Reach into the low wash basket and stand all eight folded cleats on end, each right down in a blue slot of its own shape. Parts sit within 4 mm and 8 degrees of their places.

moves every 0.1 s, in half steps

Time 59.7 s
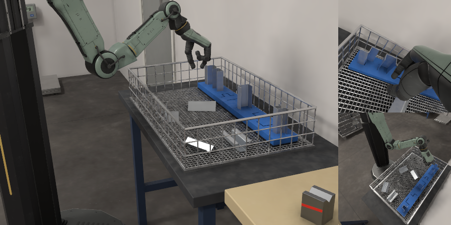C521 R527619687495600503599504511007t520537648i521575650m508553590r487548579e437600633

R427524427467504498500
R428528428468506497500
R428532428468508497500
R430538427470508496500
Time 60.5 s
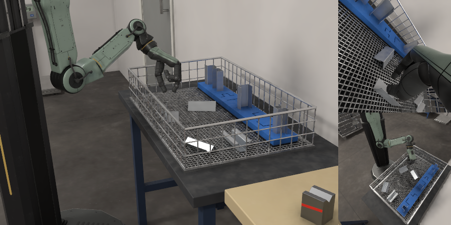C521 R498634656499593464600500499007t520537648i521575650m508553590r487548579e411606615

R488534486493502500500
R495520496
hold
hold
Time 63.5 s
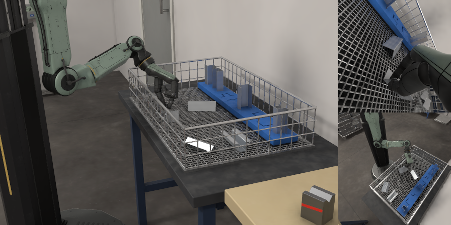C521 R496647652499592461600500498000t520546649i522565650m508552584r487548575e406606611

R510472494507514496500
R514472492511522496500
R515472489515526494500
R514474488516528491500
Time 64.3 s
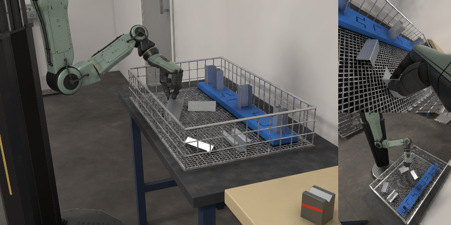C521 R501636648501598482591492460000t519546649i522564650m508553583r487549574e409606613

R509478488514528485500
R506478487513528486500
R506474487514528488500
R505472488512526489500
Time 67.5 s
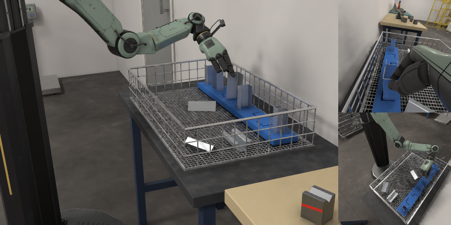C521 R560622665547588492505489401000t519548648i522563651m508554576r487552568e459585649

R497500499
hold
R503500501
R505500501497498499500
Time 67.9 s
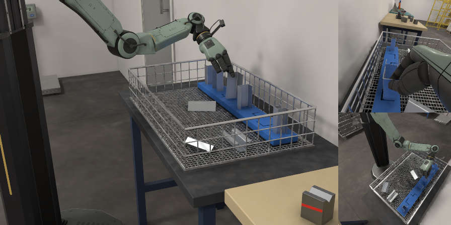C521 R560622665547588492505489401000t519548648i522564651m508554576r487552567e459585649

R506500503
R505502504
R502504503499498498500
R500506500
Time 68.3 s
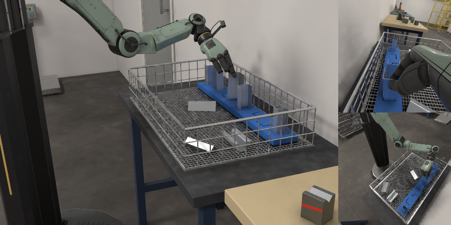C521 R562623665548587492506487401000t519548648i522564651m508554576r487552567e459584650

R500508500500500500500
R499510498
R497508499501500497500
R495506499501500495500
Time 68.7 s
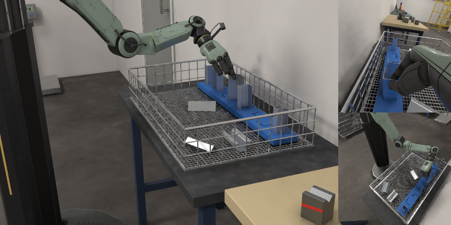C521 R561625665548587492506487401000t519548648i522564651m508554576r487552567e458585649

R492504498501500495500
R492506498501500495500
R495506499503500494500
R495506499501500495500
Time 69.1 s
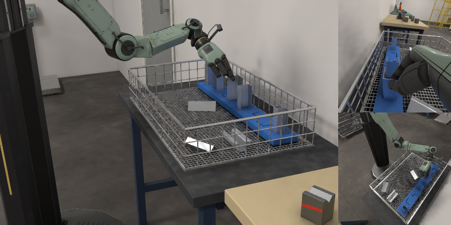C521 R560626665552585493506488401000t519548648i522564651m508554576r487552567e456587648

R496508498501500497500
R499510498
R500510500
R500510500
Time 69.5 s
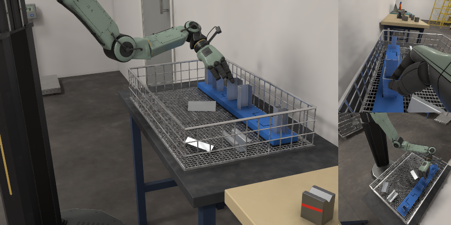C521 R560629665553584493505489401000t519548648i522564651m508554576r487552567e455588647

R500506500
hold
hold
Rt503510497i502490497
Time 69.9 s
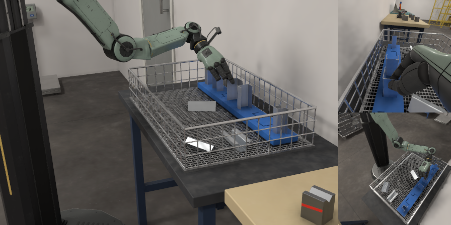C521 R560629665553584493506489401000t519548648i522564651m508554576r487552567e455588647

R500500500t501503499i501497499
Rt500499500i500501500
R500498500
Rt500501499i499502500
R500498500t500501499i499503500
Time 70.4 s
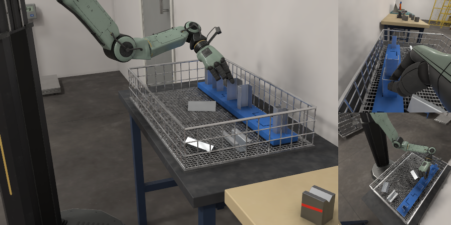C521 R560629665553584493506489401000t519544649i522563650m508554576r487552567e455588647

R500492500t500499499i499507500
R500486500t500495500i498515500m500499504r500498504
R500476500t501492500i498518499m500498508r500499506
R500470500t500494500i499508499m500499508r500499506
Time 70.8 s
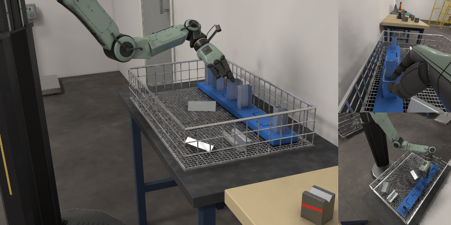C521 R560626665553584493506489401006t519539649i521575650m508553580r487551571e455588647

R500470500t500498500i500499500m500500503r500499506
R500474500m500500503r500498505
R500484500r500498505
Ri500499500
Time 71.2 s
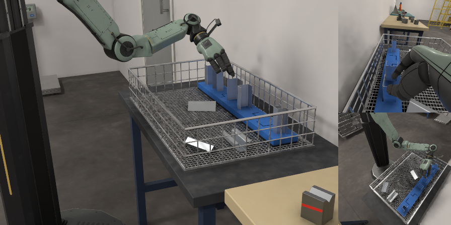C521 R560620665553584493506489401007t519537649i521575650m508552585r487549578e455587648

Rm500500503
Rr500500501
R499498498t500498500i500502500m499500503
R499490491499494503500t500495500i499505500
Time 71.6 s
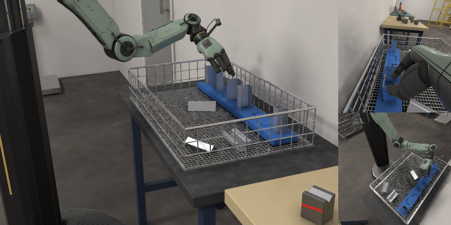C521 R560620665553584493506489401007t519537649i521575650m508552588r487548580e455587648

R500482479500486507500t500492500i499509500
R497482460499476514500t500490500i498511500
R495488440497466523500t500489500i499511500
R495494431493460525500t500489500i499511500
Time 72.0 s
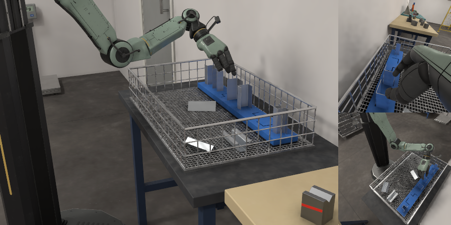C521 R558617657543590501525489404024t519526649i520587650m508552590r487548580e452592640

R496498429492456526500t500488500i500511500
R495502431490456527500t500489500i500510500
R495504431486456524500
R495508431484456523500
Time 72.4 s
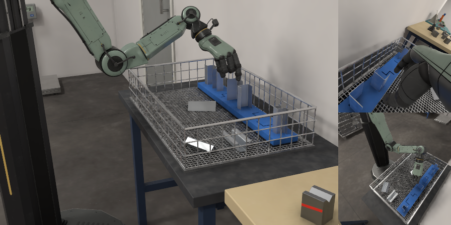C521 R556618641523597506558491419044t519513649i519599650m507552589r487548580e448596629

R495510431483456522500
R494512434482456520500
R492514435479456519500
R492516435478456518500
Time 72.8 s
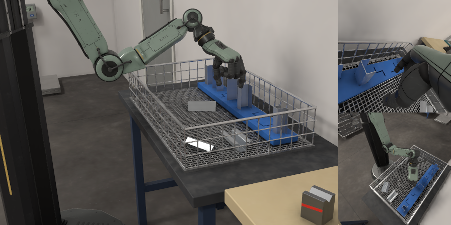C521 R554620626506600497583493445045t519512649i519600650m507552589r487548580e446598622

R492518435477456516500
R492520435475456512500
R491522436474456511500
R489522437473458509500
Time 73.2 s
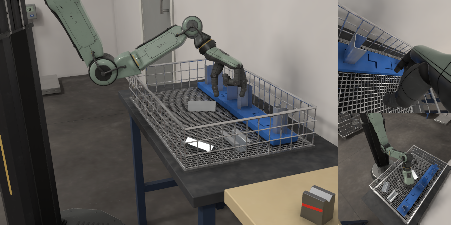C521 R552625611499598479597496477045t519512649i519600650m507552589r487548580e442600616

R489526437473458506500
R489530437471456503500
R487532438472456500500
R487534443477462500500
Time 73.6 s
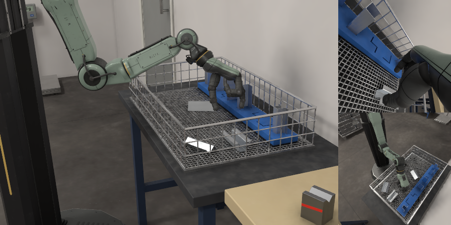C521 R549631596506591459599498512045t519512649i519600650m507552589r487548580e434603612

R490536450478468499500
R493536467485478497500
R495532484492488498500
R499520494
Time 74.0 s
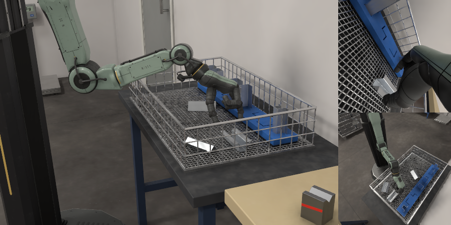C521 R548638588515586451596500529045t519512649i519600650m507552589r487548580e428604611

hold
hold
hold
R501512497
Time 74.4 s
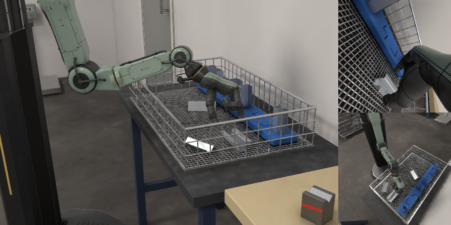C521 R548639587516586451596500530045t519512649i519600650m507552589r487548580e428604611

R501526495
R501536490
R503538489
R503536489
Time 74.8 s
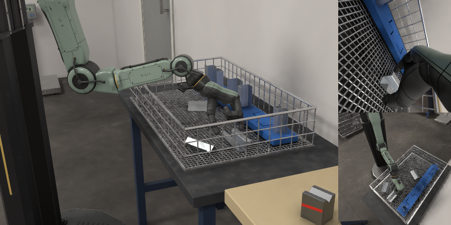C521 R549647585515586451596500529045t519512649i519600650m507552589r487548580e427604610

R502530492
R501522495
R502514496
R501508497
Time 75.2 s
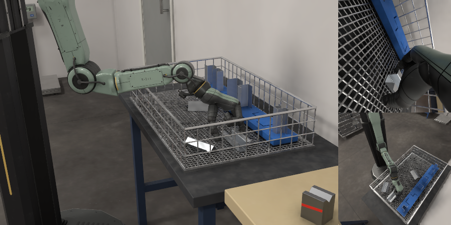C521 R549652584515586451596500529045t519512649i519600650m507552589r487548580e427604610

hold
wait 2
Rt501506500i500498500
Rt501507500i500496500
hold
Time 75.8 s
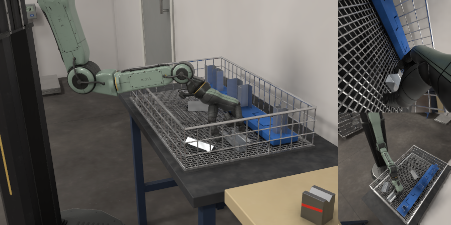C521 R549652584515586451596500529040t520516649i520598650m507552589r487548580e427604610

Rt500505500i500496500
Ri500495500
Rt500503500i500495500
Rt500503500i500495500
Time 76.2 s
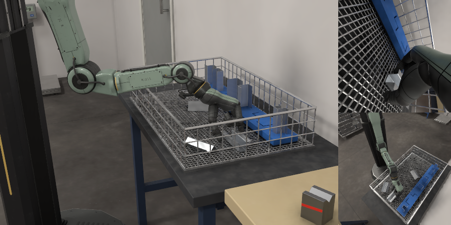C521 R549652584515586451596500529033t520521649i520593650m507552589r487548580e427604610

Rt500503500i500494500
Rt500503500i500494500
Rt500504500i500494500
Rt500504500i500493500
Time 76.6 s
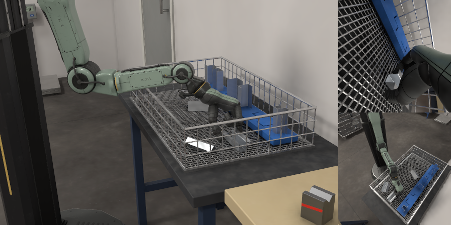C521 R549652584515586451596500529026t520525649i520587650m507552589r487548580e427604610

Rt500504500i500493500
Rt500501500i500497499
Rt500505499i500494498m500500499r500500499
Rt500509498i501491497m501500496r500500496
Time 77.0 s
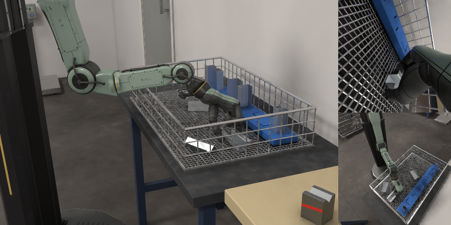C521 R549652584515586451596500529022t520526649i520582650m508552589r487548579e427604610

Rt500511498i501491498
R501494497i501492499m500500496r500500496
R502484492m500500496r500500497
R504472486498500501500t501508499m500500496r500500497
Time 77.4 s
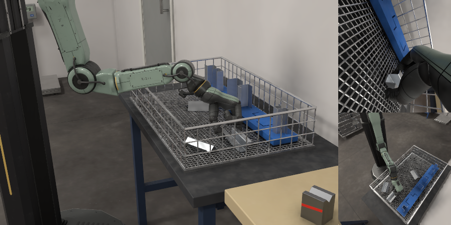C521 R549650583515586451596500529020t520528648i520581650m508552583r487548574e428604610

R506464483496500500500m500500496r500501497
R509462479492500498500m500500496r500501497
R509462476491500496500
R508464474491500496500t500508499i501492499m500500497r500501497
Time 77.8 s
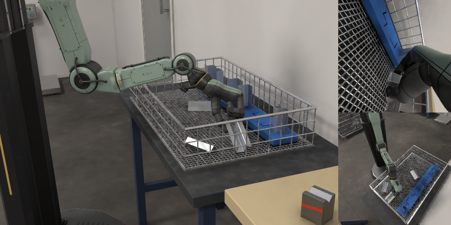C521 R551641578517582446595500530013t521532648i521577649m508552578r487550571e429604609

R507464473489502497500t500506499i501493499m500501498r500501497
R507470475490502499500t500507499m500501498
R507478480t500508498i501492498m500502498r500501498
R505486485497500499500t500509498m500501499
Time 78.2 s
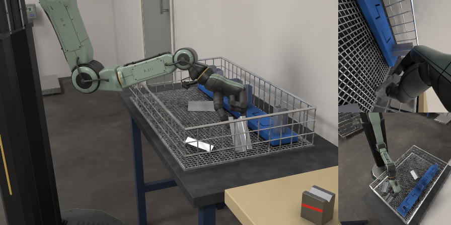C521 R553635572517579441596501529013t521533648i521576650m508554576r487551568e431603608

R503492494
Rr500501500
R502498499
hold
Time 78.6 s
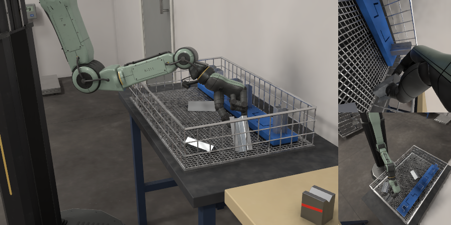C521 R553635571518579441596500529013t520533648i521576650m508554576r487552567e432603608

R500500500
hold
R498496501t500506499i501493499
R498490504500498500500t500505499i501495499
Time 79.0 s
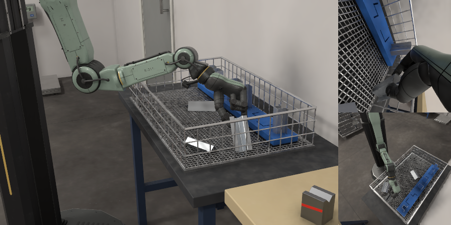C521 R553634572518579441596500529013t520533648i521576650m508554576r487552567e432603608

R499482505t499504499
R499474505i500496499m500500501r500499501
R499472505t499503499m500499502r500499502
R499476505i500497499m500499503
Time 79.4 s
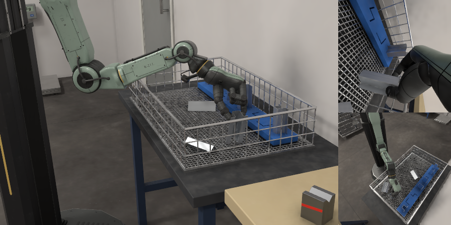C521 R552629573518579441595500530014t520532648i521576650m508553577r487551569e432603608

R498486504r500499502
Rt500504500m500500502
R500498500r500499502
Rm500500502
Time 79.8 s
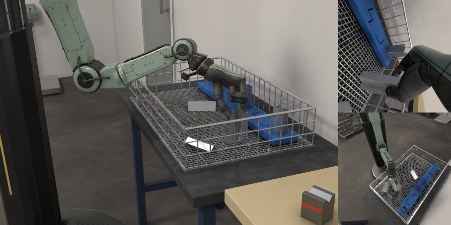C521 R552628573518579441595500530013t520532648i521577650m508553579r487550571e433603608

hold
R497498506499500498500t501509498i501491498r500500501
R492492518499502498500t501516496i502484496
R486488536499504498500t502521494i503480494m500501498r500501498
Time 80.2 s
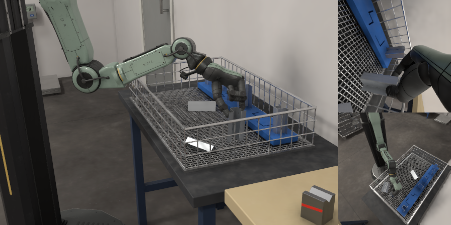C521 R551627576518578441596500529012t520533648i521576650m508553580r487550572e432603609

R484488556496506498500m500501497r500501497
R480490577495508496500t502522494i503480494
R476490595494510497500m500500498r500501498
R476490606494512497500i503479493m500500498
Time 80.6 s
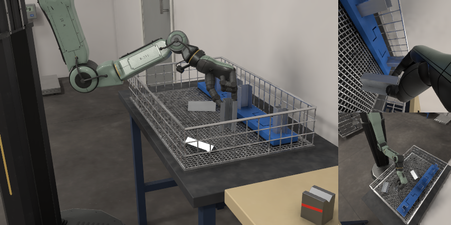C521 R547625594516575436597498522011t520534648i521576650m508554577r487551568e427604613

R478490610494512497500
R483490610495512499500
R485490610495510499500
R488490611493510500500
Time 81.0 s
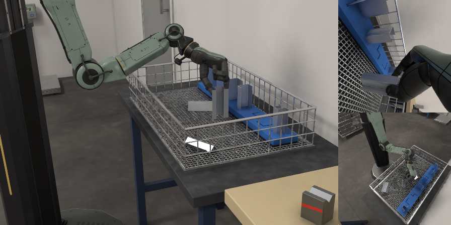C521 R543622619512572431599497514011t520534648i521576650m509554576r487552568e429604620

R491492612494508501500
R494490612496506500500
R497490610497506502500
R503490612495502503500
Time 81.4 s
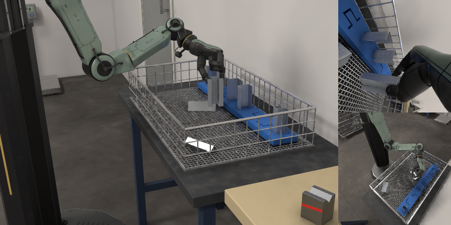C521 R542620643509568428600497509011t520534648i521576650m509554576r487552568e437600631

R507492612495500503500
R511492611496496505500
R519492609496492505500
R527492602497486502500
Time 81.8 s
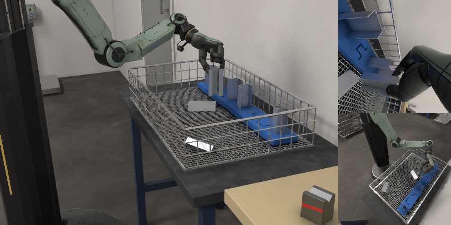C521 R546618668510565425599500513011t520534648i521576650m509554576r487552568e446592646

R537494592498480501500
R543502570502476499500
R545510541504476495500
R535520517504482495500
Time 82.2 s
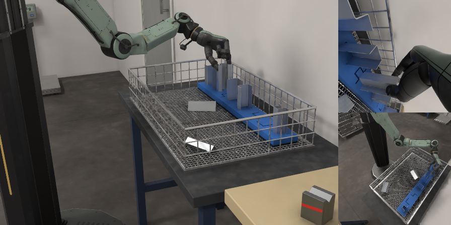C521 R556620682523564427596499529011t520534648i521576650m509554576r487552568e452587654

R520526502
R507524496
R501512497
hold
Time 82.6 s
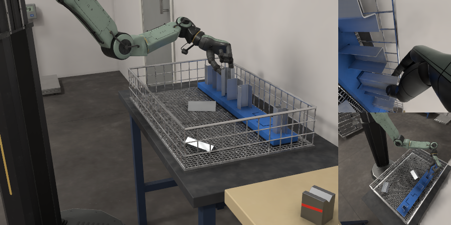C521 R557624682524565428595498531011t520534648i521576650m509554576r487552568e452587653

hold
hold
R499500498503498501500
R499502498505496501500
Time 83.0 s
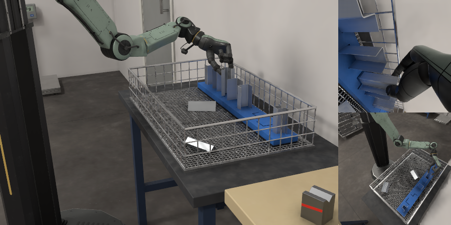C521 R557624682525566429595498532011t520534648i521576650m509554576r487552568e452587652

R498504497505496501500
R499506498
R500510500
R500510500
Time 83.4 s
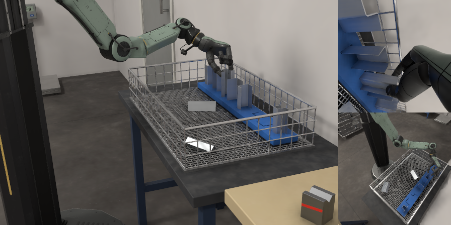C521 R557626681526568431594498533011t520534648i521576650m509554576r487552568e451588651

R500508500
R499508498
R499508498
R500510500
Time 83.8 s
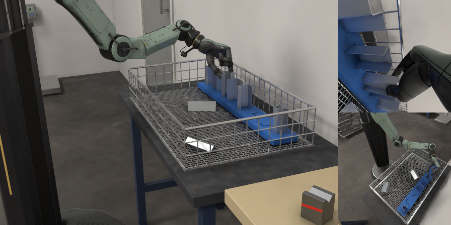C521 R557628681526568431594498533011t520534648i521576650m509554576r487552568e451589651

R500510500
R498510501
R498508501
R500508500
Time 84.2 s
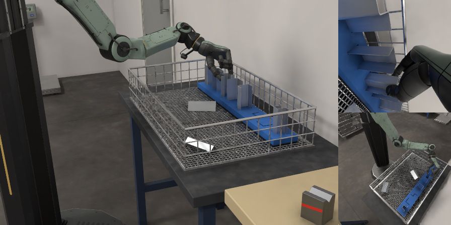C521 R557630681526568431594498533011t520534648i521576650m509554576r487552568e451589651

R500506500
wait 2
Rt501511497i501489497
Rt501500500i500499500
R499500498t500499500i500501500
R499498498
Rt500499500i500500499
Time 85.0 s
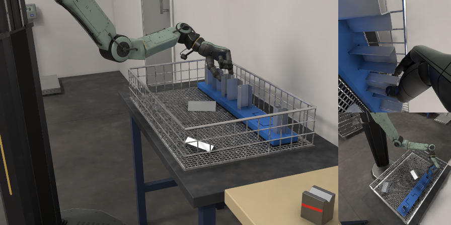C521 R557630681526568431594498533014t520533649i520578651m509554576r487552568e450589651

R500496500i500500499
R500492500t500495500i499504500m500500501r500500501
R500486500t500492500i499510500m500500502r500498505
R500478500m500498509r500499506
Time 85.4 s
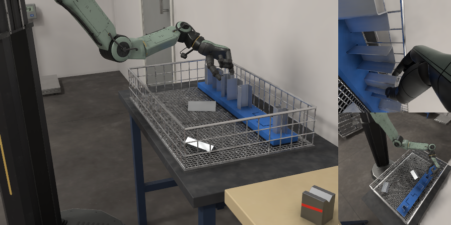C521 R557629681526568431594498533021t520528649i520583650m508554577r487551570e450589651

R502470499t500497500m499499510r500499506
R502470499i500501500m499499509r500499506
R500472500m500500505r500498505
R500484500r500499504
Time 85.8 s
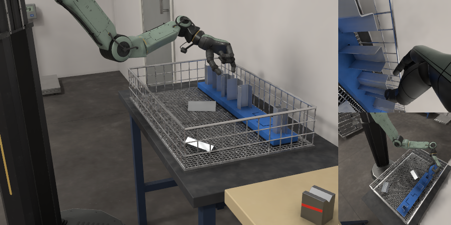C521 R557623681526568431594498533026t520525649i520588650m508552588r487549578e451588651

Rm500501502
Rr500500501
hold
R499496498t500498500i500502500
R495482496503496501500t500494500i500505500
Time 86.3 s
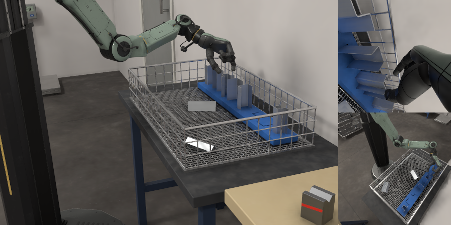C521 R557622681526568431594498533027t520525649i520588650m508553589r487549580e451588651

R489470493503490501500t500491500i500508500
R480468486504480502500t500490500i500510500
R474472478507472505500i500507500
R467480471508466507500
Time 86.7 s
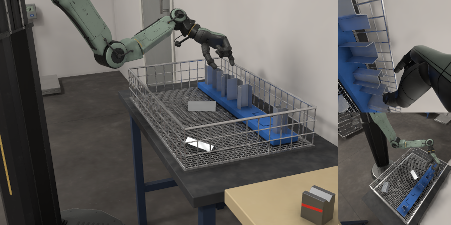C521 R553615679534571438589498547043t520514649i520599650m508553589r487549580e445594644

R462488467508460507500
R460498463509454508500t500499500
R460508463509452511500
R460518463509454511500
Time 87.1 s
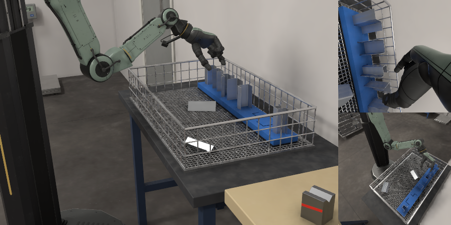C521 R545615672547577458568499574045t520512649i520600650m508553589r487549580e434601629

R460530463507454512500
R460540463505454513500
R461552465505454513500
R462562467505456513500
